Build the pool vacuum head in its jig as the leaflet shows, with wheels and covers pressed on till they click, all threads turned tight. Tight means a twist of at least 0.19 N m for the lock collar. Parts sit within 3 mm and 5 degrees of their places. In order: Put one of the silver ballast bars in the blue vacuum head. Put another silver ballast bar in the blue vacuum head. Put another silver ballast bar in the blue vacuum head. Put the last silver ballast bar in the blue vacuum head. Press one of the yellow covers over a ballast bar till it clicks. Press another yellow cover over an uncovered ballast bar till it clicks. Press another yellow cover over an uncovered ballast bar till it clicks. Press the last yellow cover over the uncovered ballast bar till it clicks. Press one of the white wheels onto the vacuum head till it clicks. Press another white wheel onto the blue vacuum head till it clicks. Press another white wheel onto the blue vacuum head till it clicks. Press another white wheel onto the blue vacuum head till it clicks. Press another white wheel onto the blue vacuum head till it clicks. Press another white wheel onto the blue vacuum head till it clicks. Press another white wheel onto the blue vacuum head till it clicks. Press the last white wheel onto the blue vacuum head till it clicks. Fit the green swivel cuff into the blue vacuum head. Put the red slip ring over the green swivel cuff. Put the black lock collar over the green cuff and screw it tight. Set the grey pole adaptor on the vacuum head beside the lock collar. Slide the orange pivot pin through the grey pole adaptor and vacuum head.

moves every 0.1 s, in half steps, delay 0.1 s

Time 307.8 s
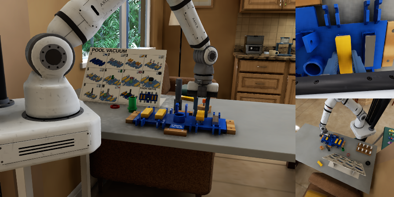C514 R552580492499600500597501476029e499449464

R500510500
R500510500
R500510500
R500512500
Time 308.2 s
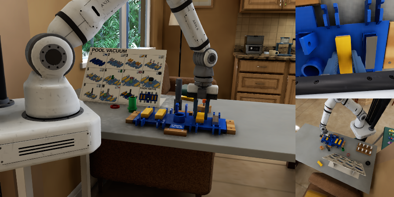C514 R552581492499600500597501476029e500450464

R500516500
R500520500
R502500501
R502500501
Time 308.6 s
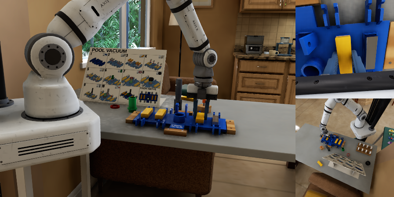C514 R552581492499600500597501476029e500451464

hold
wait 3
R500498500
R500496500
hold
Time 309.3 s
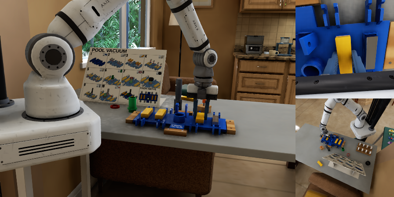C514 R552581492499600500597501476029e500450464

hold
R500498500
hold
hold
hold
R500500500
hold
hold
hold
R500500500500500500510
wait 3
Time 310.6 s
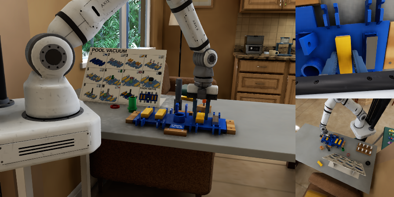C514 R552582492499600500597501476039e500451464

hold
hold
R500476500
R500450504501500498540
R499428521504502498540
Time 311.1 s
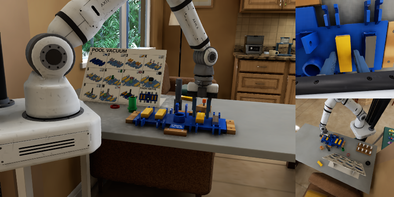C514 R552577493500600500597500476039e498448463

R499418541505506499540
R500420563508508498540
R501428577511508497540
R501434584511508497540
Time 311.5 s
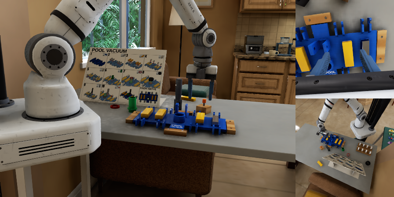C514 R552562502502600505596500471071e491442463

R503438590511508497535
R502440592509510496500
R502442592509510496500
R502446592511508497500
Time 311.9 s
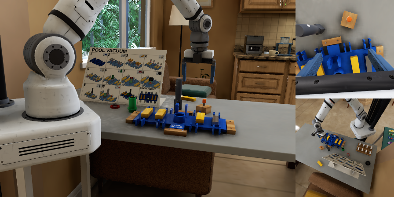C514 R552547524505599512593499464110e485441468

R501456593511508497500
R502484599511508497500
R501516600510508494500
R503542597510510494500
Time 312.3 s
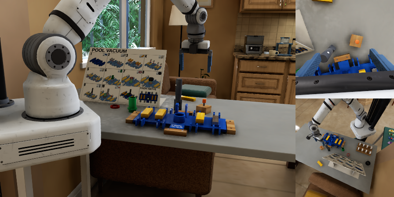C514 R552543545509598519591500459110e485446476

R502550594510510494500
R502552594510508494500
R502552594510508494500
R503554593510508494500
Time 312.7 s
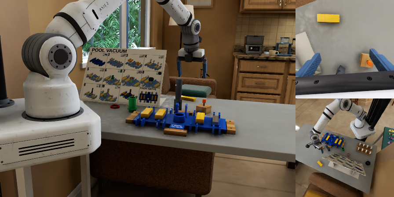C514 R553554565514596525588500453110e488457488

R502556592510508494500
R503560590510510494500
R503564585511510493500
R504570576511508493500
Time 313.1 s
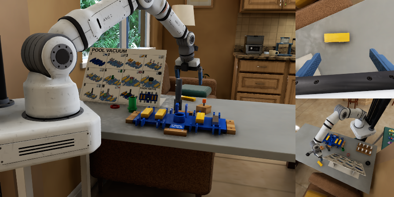C514 R553567584519593530585500447110e489473499

R505570563509506493500
R503556539505504496500
R502538517504502498500
R502516504
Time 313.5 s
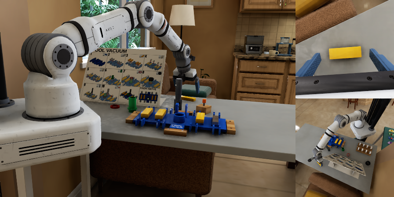C514 R553578593523592533583500444110e490486505

hold
R500500500
hold
hold
R501510498
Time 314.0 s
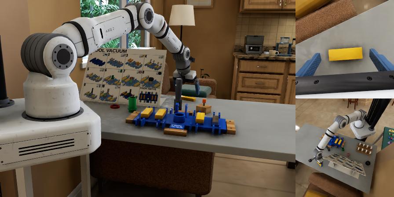C514 R553579594523591534583500444110e490486506

R501522498500500500489
R501532498
R500534500
R500526500
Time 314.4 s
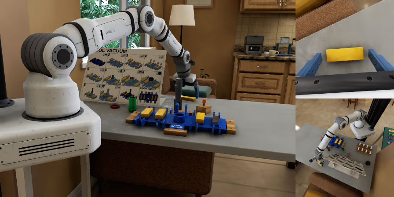C514 R554584593523591534583500444100e490489506

R500516500
hold
hold
R500498500500500500477
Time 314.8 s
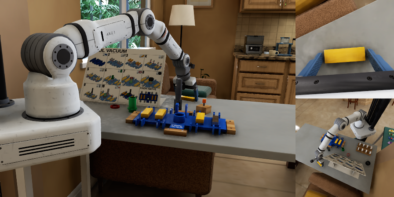C514 R554587593523591534583500444099e491491507

hold
hold
hold
hold
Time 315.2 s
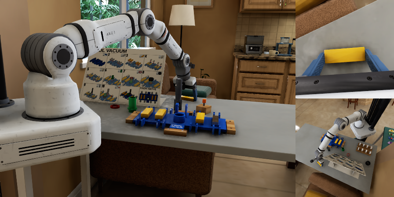C514 R554587593523591534583500444087e491492507

hold
R499488497500502500500
R500470493500504500500
R502442478500512500500
R506420459500522500500
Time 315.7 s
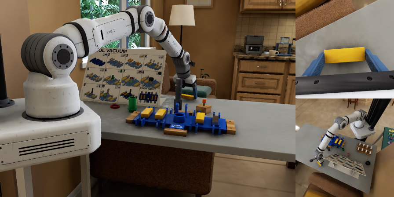C514 R554581591524591533580500440087e490486505

R508412440500528500500
R509418426499532502500
R511436414499534502500
R511456402497534501500
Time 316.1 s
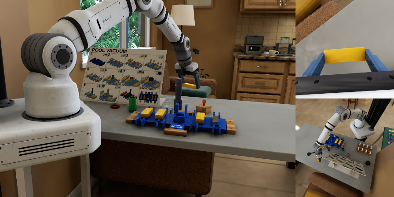C514 R556566579530591528567500426087e488471499

R512476393498534499500
R512490389500536500500
R512498389500536500500
R512500389499534502500
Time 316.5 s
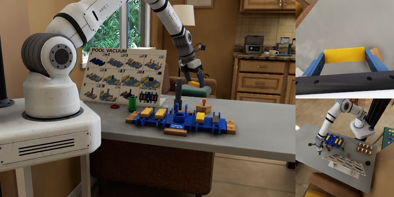C514 R558561556536591519546501411087e486456489

R512502389497534501500
R511504386497534501500
R511508386500534500500
R510512388500534500500
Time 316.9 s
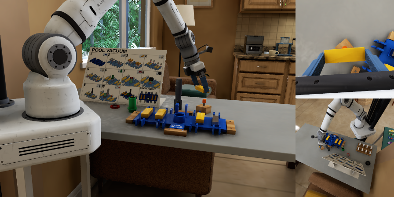C514 R561562533539591509523500403087e486448479

R511518390498534499500
R510524392498534499500
R510528392500534500500
R509532394499532502500
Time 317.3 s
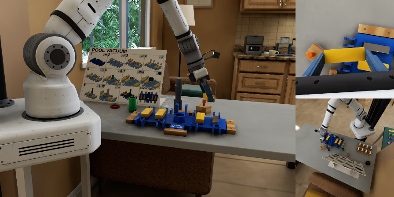C514 R563566509541591499498500400087e488445471

R508536403499530502500
R508540416498526499500
R505534447498516499500
R501526479500508500500
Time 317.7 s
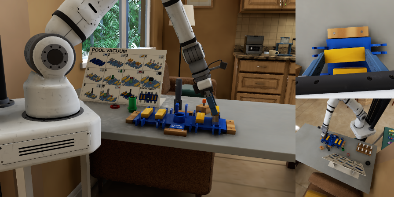C514 R565575489539591491477500403087e494446466

R500512496
hold
R500500500
hold
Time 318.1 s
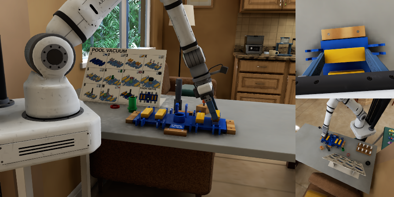C514 R565576488539591490476500403087e495447466

hold
R500502500
R500506500
R500510500
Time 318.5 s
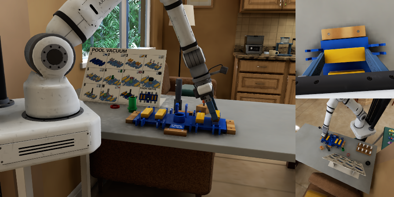C514 R565577489539591490476500403087e496448466

R500510500
R500508500
R500510500
R500510500
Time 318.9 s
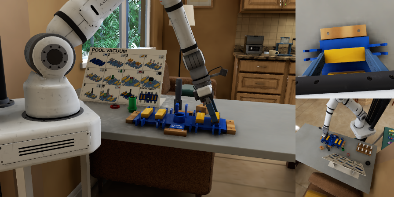C514 R565579489539591490476500403087e497449467

R500510500
R500510500
R500512500
R498516499
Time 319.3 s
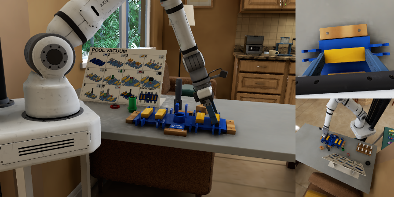C514 R566580489540591490476500403087e498450467

R498520499
R498524499
R500500500
hold
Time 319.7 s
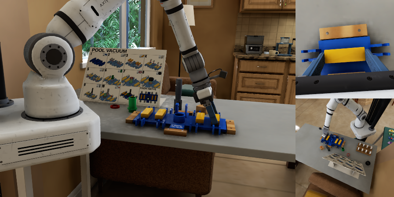C514 R566581489540591490476500403087e497450467

R500500500500500500500
hold
hold
hold
R499498502
